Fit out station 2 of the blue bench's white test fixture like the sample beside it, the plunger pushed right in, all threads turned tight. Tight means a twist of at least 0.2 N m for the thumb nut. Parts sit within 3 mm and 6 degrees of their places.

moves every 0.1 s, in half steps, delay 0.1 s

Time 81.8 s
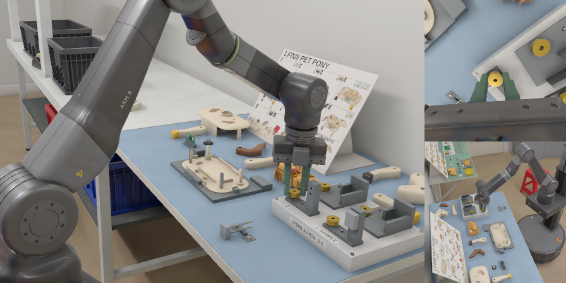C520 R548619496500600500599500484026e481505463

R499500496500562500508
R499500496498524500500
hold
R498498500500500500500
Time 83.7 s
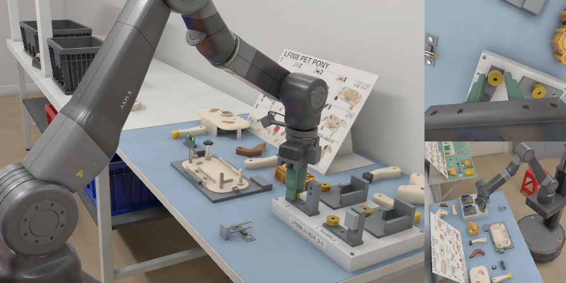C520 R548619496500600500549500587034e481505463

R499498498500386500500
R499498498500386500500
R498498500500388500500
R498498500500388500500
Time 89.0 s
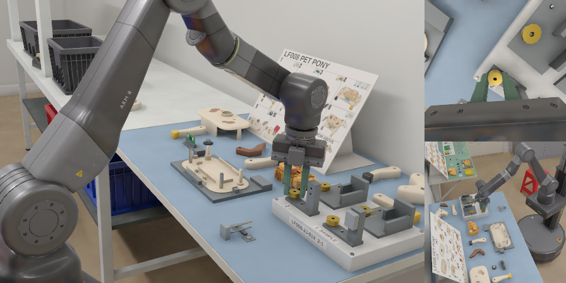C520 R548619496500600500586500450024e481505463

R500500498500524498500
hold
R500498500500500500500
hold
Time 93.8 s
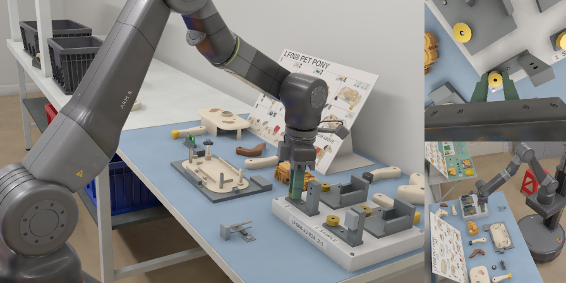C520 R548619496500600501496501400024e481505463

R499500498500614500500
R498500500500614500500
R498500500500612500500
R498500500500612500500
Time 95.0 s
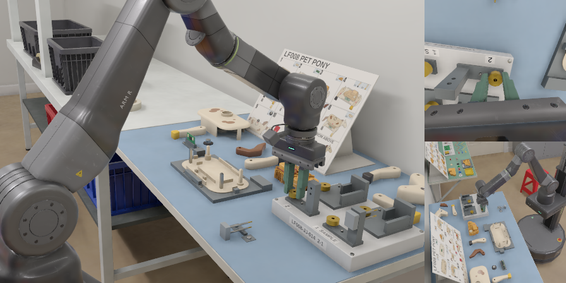C520 R548619496500600500442500582024e481505463

R500500498500614500504
R500500498500614498500
R500500498500614498500
R500500498500612500500
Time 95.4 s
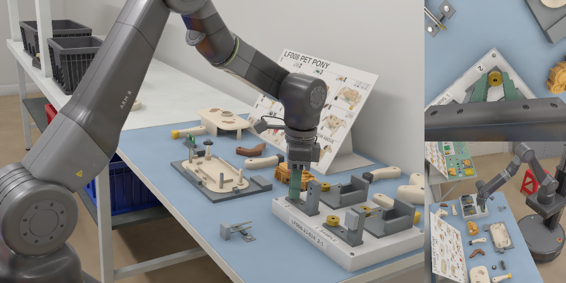C520 R548619496500600500533500594024e481505463

R501500496500612500500
R501500496500614500500
R501500496500614500500
R501500496500614500500
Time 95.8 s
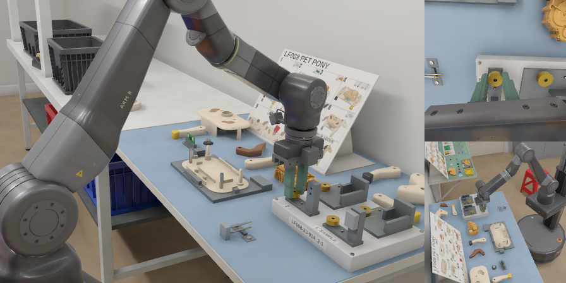C520 R548619496500600500592500539024e481505463

R501500496500614500500
R501500496500614500500
R499500496500606500510
R499500496500566500500
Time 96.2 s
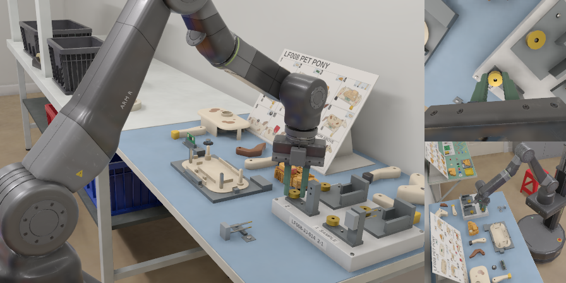C520 R548619496500600500594500467024e481505463

R499500496500524500500
hold
hold
hold
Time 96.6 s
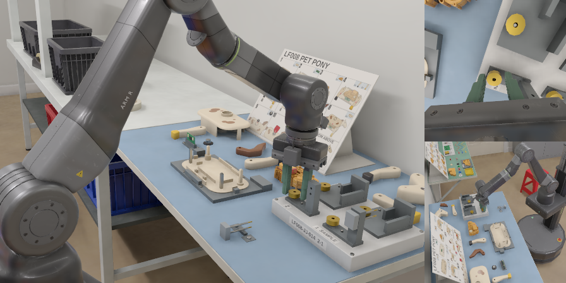C520 R548619495500600500581500441034e481505463

hold
hold
R498498501
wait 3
R499498498500454500500
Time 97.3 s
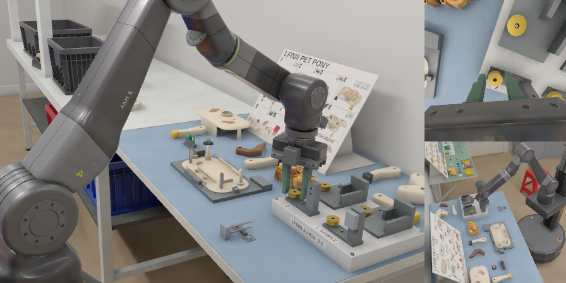C520 R548619496500600500581500441034e481505463

R499498498500408500500
R498498500500390498500
R498498500500388498500
R498498500500386500500
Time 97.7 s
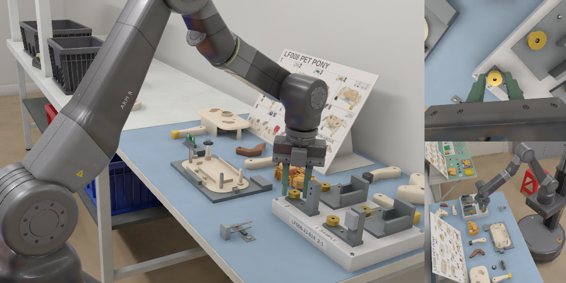C520 R548619496500600500600500490034e481505463

R498498500500386500500
R498498500500386500500
R498498500500386500500
R498498500500388500500
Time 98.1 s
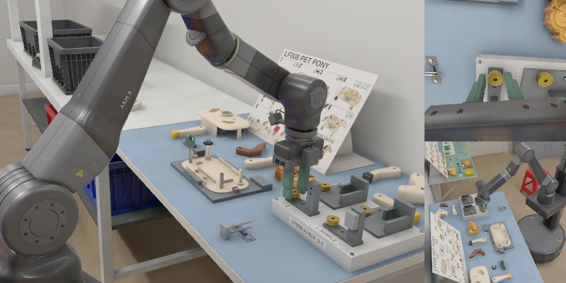C520 R548619496500600500573500568034e481505463

R498498500500388500500
R499498498500386500500
R499498498500386500500
R498498500500388498500
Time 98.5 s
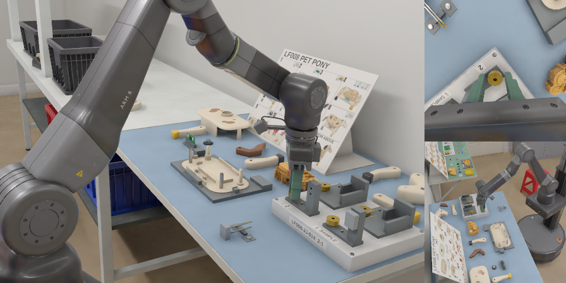C520 R548619496500600500499500600034e481505463

R498498500500388498500
R498498500498386500500
R498498500498386500500
R498500500500386500500
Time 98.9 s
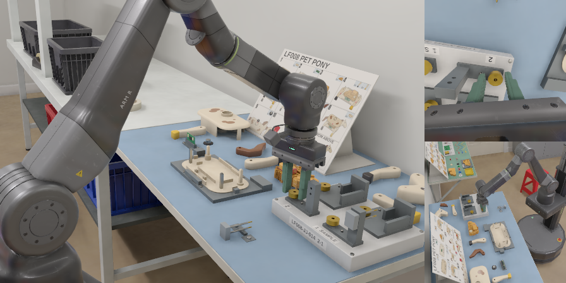C520 R548619496500600500425500566034e481505463

R498498500500388500500
R498498500500388500500
R498498500500386500500
R499498498500386500500
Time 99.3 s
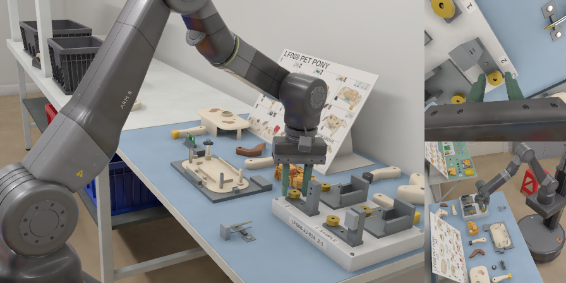C520 R548619496500600500402500478034e481505463

R499498498500386498500
R498498500500388498500
R498498500500388500500
R500498500500386500500
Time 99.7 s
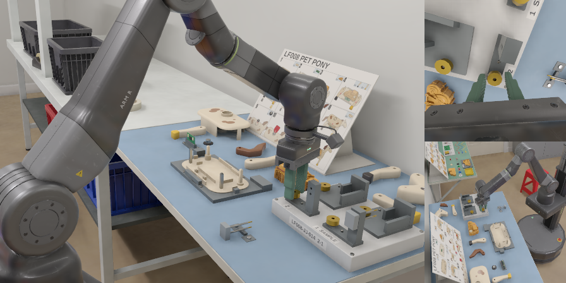C520 R548619496500600500451500413034e481505463

R500498500500394500500
R498498500500434500500
R498500500500476500500
hold
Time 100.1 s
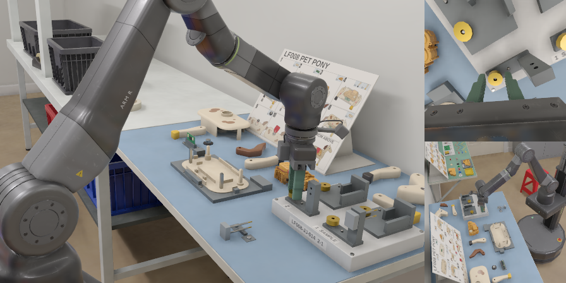C520 R548619496500600500508500400034e481505463

R499498498500500500484
hold
hold
hold
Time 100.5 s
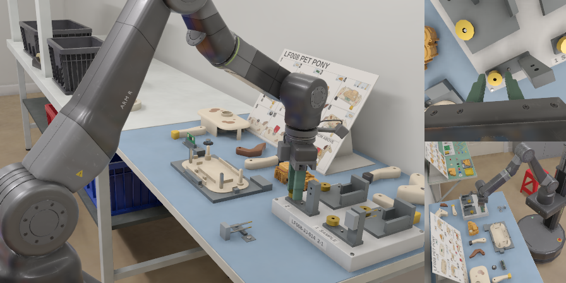C520 R548619496500600500510500401026e481505463

R498498500500508498500
R498498500500546500500
R498500500500588500493
R498500500500610500500
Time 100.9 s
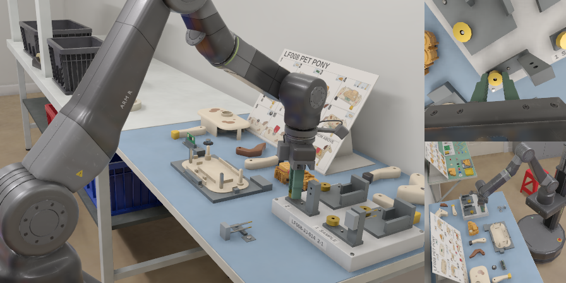C520 R548619496500600500487500401024e481505463

R498500500500614500500
R498500500500614500504
R498500500500612500500
R498500500500612500500
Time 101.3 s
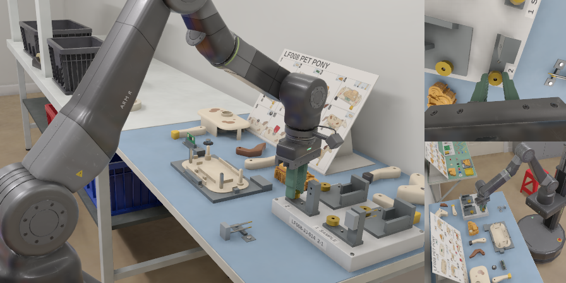C520 R548619496500600500418500443024e481505463

R498500500500614500500
R498500500500614500500
R498500500500614500500
R498500500500614500500
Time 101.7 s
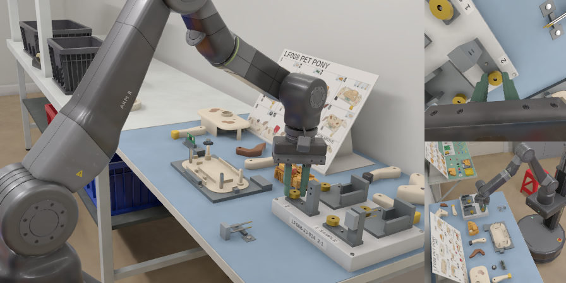C520 R548619496500600500403500523024e481505463

R498500500500612500500
R498500500500612500500
R498500500500614500500
R498500500500614500500
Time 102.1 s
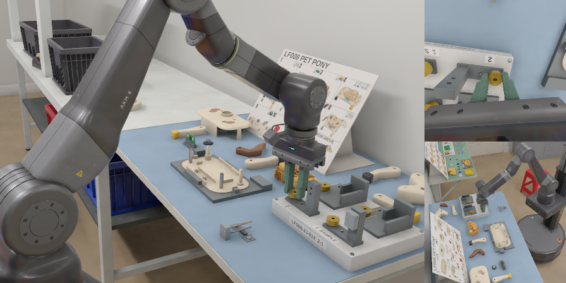C520 R548619496500600500443500582024e481505463

R498500500500614500500
R499500498500614500500
R499500498500612500500
R499500498500612500500
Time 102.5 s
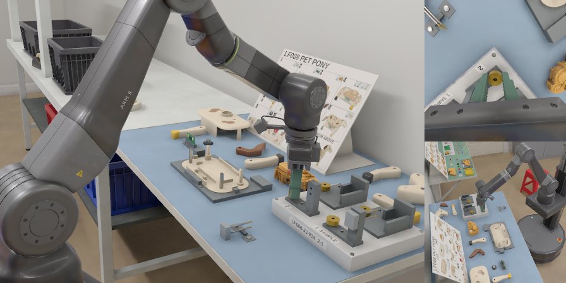C520 R548619496500600500533500594024e481505463

R499500498500614500500
R499500498500614500500
R499500498500614500500
R499500498500614500500
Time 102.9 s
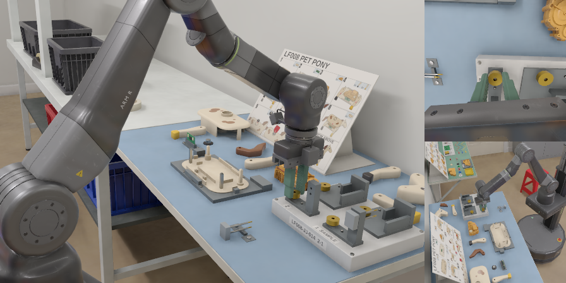C520 R548619496500600500592500539024e481505463

R499500498500614500500
R499500498500612500500
R499500498500606500510
R499500498500568500500
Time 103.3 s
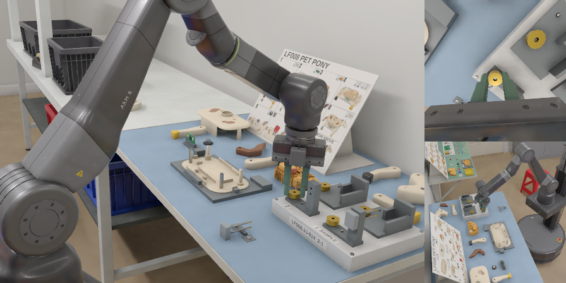C520 R548619496500600500595500467024e481505463

hold
hold
hold
hold
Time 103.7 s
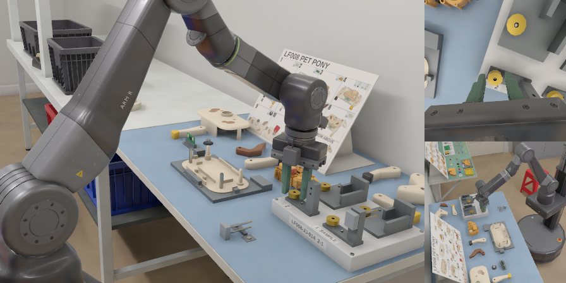C520 R548619496500600500581500441034e481505463

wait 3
R498498500500494498500
R498498500500454498500
R498498500500412500500
R498498500500392500500
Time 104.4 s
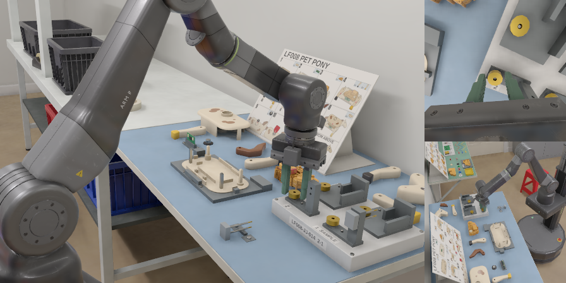C520 R548619496500600500592500461034e481505463

R498498500500388500500
R498498500500386500500
R498498500500386500500
R498500500500386500500
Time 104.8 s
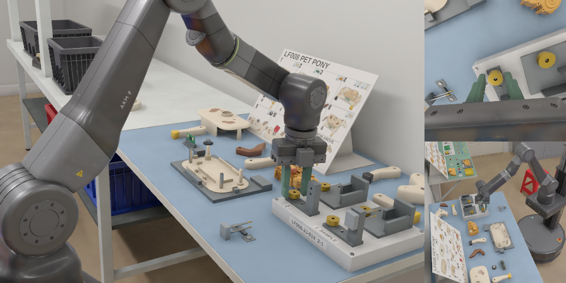C520 R548619496500600500595500532034e481505463

R498498500500386500500
R498498500500388500500
R499498498500392500500
R499500498500418500500
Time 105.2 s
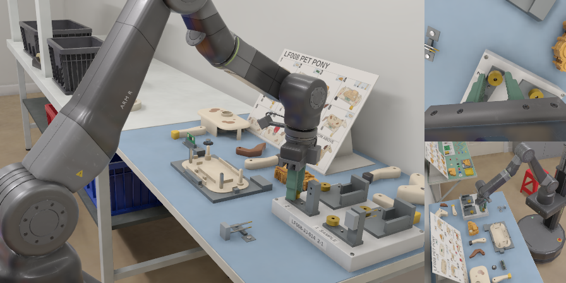C520 R548619496500600500540500592034e481505463

R498500500500446500500
R498498500500460498500
R498498500500462498500
R498498500500464500500
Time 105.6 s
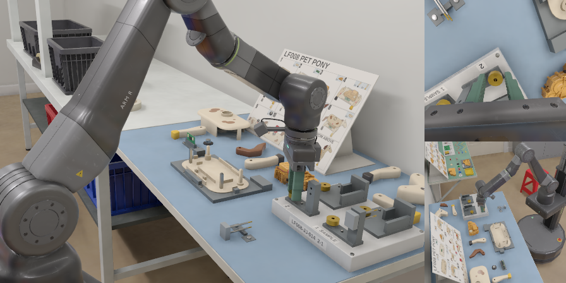C520 R548619496500600500489500599034e481505463

R500498500500458500500
R500498500500432500500
R498498500500404500500
R498498500500390500500
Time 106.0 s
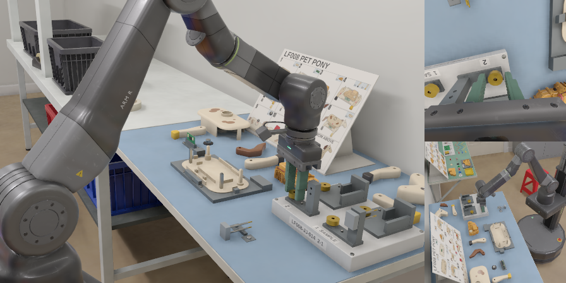C520 R548619496500600500449500586034e481505463

R499498498500388500500
R499500498500386498500
R498500500500386498500
R498498500498386500500
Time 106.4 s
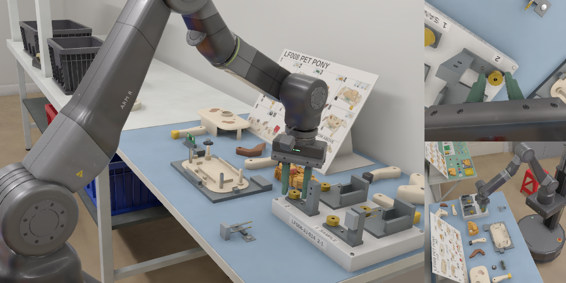C520 R548619496500600501405500530034e481505463

R498498500498392500500
R498498500500418500500
R498498500500446500500
R498498500500460500500
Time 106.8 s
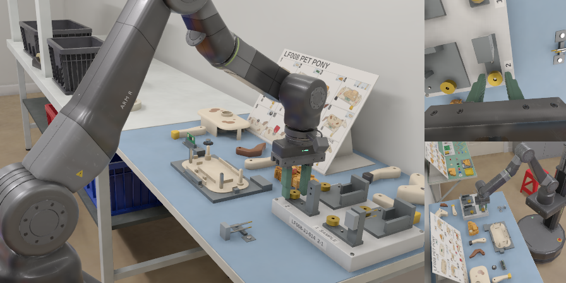C520 R548619496500600500410500457034e481505463

R498498500500464500500
R499498498500464498500
R499498498500458498500
R498498500500432500500
